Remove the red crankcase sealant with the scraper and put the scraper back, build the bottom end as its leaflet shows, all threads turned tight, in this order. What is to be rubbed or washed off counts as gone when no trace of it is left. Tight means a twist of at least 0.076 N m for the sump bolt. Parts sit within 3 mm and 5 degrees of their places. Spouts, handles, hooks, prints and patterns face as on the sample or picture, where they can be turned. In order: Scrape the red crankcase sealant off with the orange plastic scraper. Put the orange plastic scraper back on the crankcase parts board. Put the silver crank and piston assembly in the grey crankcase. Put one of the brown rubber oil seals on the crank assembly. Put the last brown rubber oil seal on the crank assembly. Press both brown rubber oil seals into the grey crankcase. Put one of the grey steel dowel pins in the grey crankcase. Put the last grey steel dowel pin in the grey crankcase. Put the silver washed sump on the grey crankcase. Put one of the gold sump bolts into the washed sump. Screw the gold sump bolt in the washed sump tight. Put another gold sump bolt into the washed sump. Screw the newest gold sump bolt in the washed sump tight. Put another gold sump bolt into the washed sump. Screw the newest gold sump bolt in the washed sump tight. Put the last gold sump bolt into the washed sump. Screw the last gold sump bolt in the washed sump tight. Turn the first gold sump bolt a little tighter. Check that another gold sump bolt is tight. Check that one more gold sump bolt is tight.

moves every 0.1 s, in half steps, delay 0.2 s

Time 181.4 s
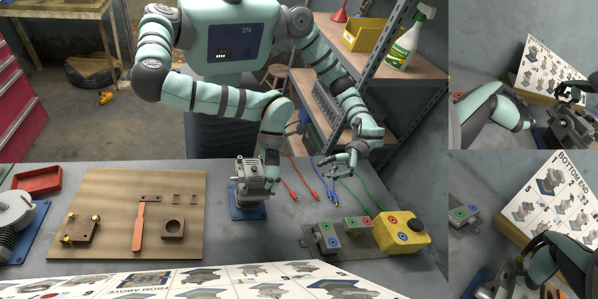C547 R535631341500600500494500400010t514523591i515554592m505537555e461575370 L576632359404526490490500600012t513478604i513444605m505463562e619624460

Rt500501500m500500505
Ri500499500m500500504
hold
hold
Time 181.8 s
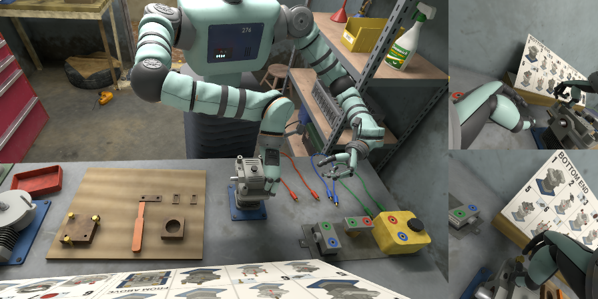C547 R535631341500600500494500400009t514524591i514555592m505536561e461575370 L576632359404526490490500600012t513478604i513444605m505463562e619624460

R496490503
R492480502
R478470499
R460462498500502500500t500498500i500502500
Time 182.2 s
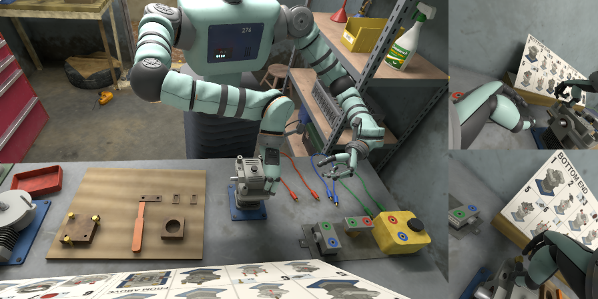C547 R534629341500600500494500400009t514524591i514555592m505536562e461574370 L576632359404526490490500600012t513478604i513444605m505463562e619624460

R432462494
R406468491500504500500
R389480490
R379490487502504501500
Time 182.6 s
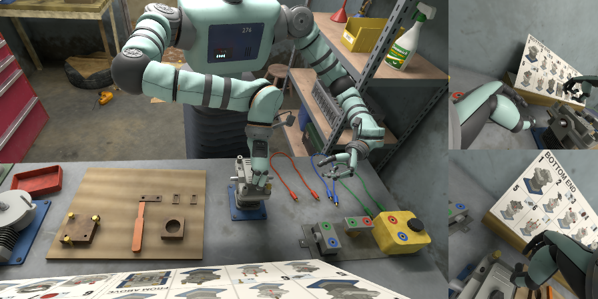C547 R520622340500600499493499400012t514522591i514557592m505536562e447569369 L576632359404526490490500600012t513478604i513444605m505463562e619624460

R374498487502504501500
R376502488
R378506489500504500500
R378510489
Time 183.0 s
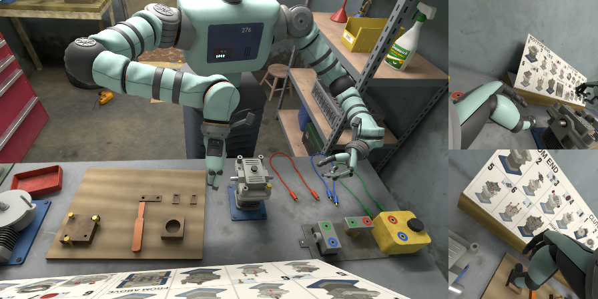C547 R491622336501600500490500400012t514522591i514557592m505536562e423567375 L576632359404526490490500600012t513478604i513444605m505463562e619624460

R378514489501504503500
R378518489501504503500
R381520488500504500500
R382524486500504500500
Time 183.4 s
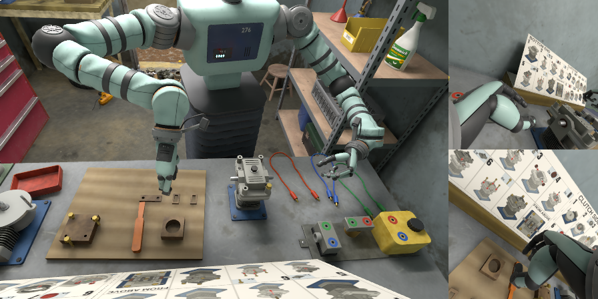C547 R464626333500600500487500401012t514522591i514557592m505536562e402566388 L576632359404526490490500600012t513478604i513444605m505463562e619624460

R383530487500504500500
R387536489500504500500
R393542491
R401550493499504502500
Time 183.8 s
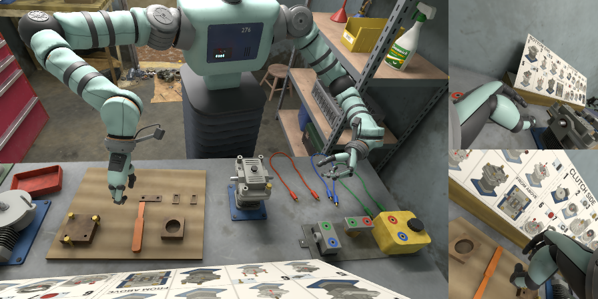C547 R441633330501600500485500401012t514522591i514557592m505536562e391564401 L576632359404526490490500600012t513478604i513444605m505463562e619624460

R419558494
R437560494500504500500
R460556498500504500500
R479548500
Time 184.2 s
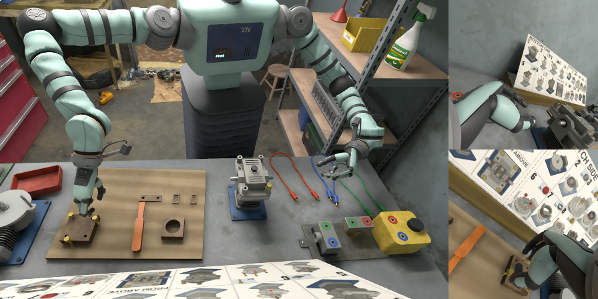C547 R423646328501600500483500402012t514522591i514557592m505536562e388566405 L576632359404526490490500600012t513478604i513444605m505463562e619624460

R493532501
R496518503
hold
hold
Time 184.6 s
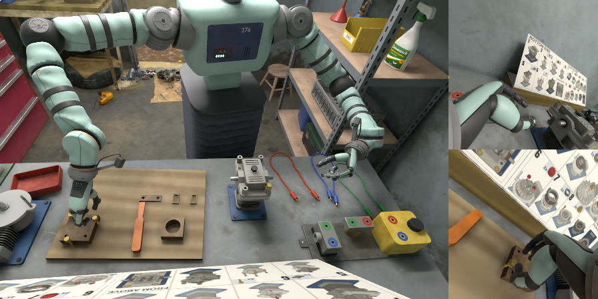C547 R419654328500600500482500402012t514522591i514557592m505536562e388570403 L576632359404526490490500600012t513478604i513444605m505463562e619624460

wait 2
R502498501
R503498502
R503496502
hold
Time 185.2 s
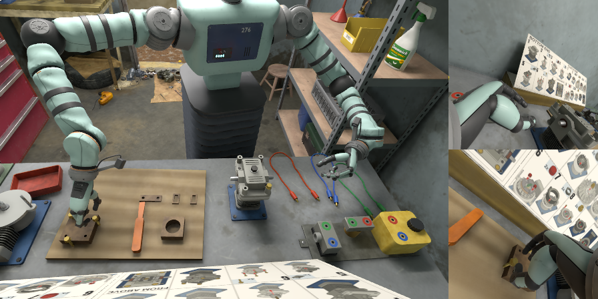C547 R420654328500600500482500402012t514522591i514557592m505536562e388570403 L576632359404526490490500600012t513478604i513444605m505463562e619624460

hold
hold
R501500503e503498495
R501504503e505498491
R501508503e504506493 Le502502497
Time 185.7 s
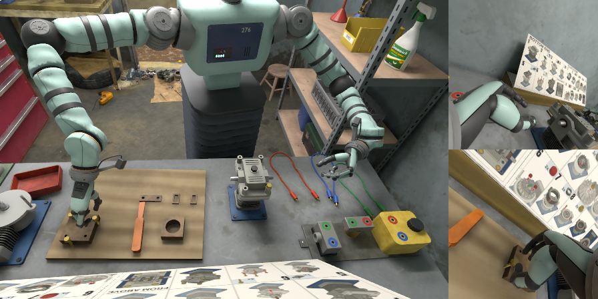C547 R420655328500600500482500402012t514522591i514557592m505536562e389570403 L576632359404526490490500600012t513478604i513444605m505463562e619624460

R501512503
R499512502
R499510502t500503500i500497500
R501506503t500505500i500494500
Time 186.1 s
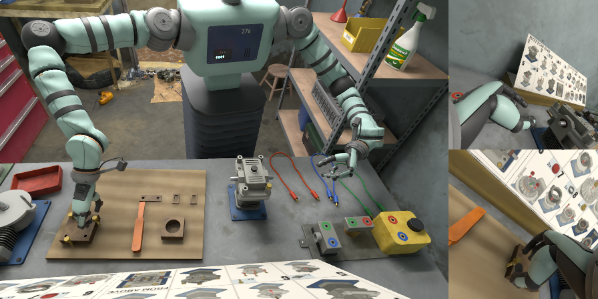C547 R420657328500600500482500402012t514522591i514557592m505536562e389571402 L576632359404526490490500600012t513478604i513444605m505463562e619624460

R501504503
Ri501494500
Ri501494500
Rt500501500i501494500
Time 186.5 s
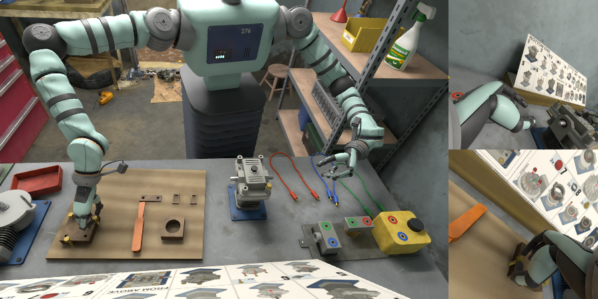C547 R420659328500600500482500402005t514526591i515552592m505536562e389572402 L576632359404526490490500600012t513478604i513444605m505463562e619624460

Rt500498499i500499499
Rt500501498i500498497m500500499
Rt501504497i501496496m500500498
Rt501506497i501495497m500500497
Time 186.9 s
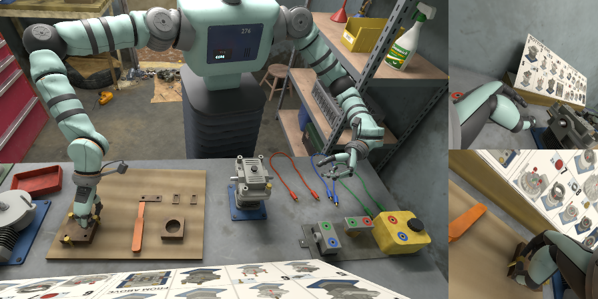C547 R420659328500600500482500402004t514525590i515548592m505536562e389572402 L576632359404526490490500600012t513478604i513444605m505463562e619624460

Rt501505498m500500497
Rt501505499i501494498m500500497
R501490503m500500497
R501480503t501506498
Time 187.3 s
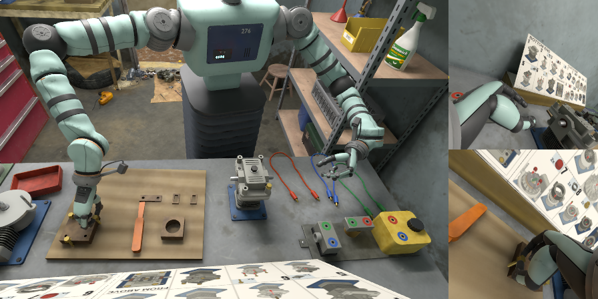C547 R420659328500600500482500402003t515527590i516547591m505536559e389572402 L576632359404526490490500600012t513478604i513444605m505463562e619624460

R501470503m500500497
R501458503
R503446502500494500500
R510438503500486500500i501494497m500501498
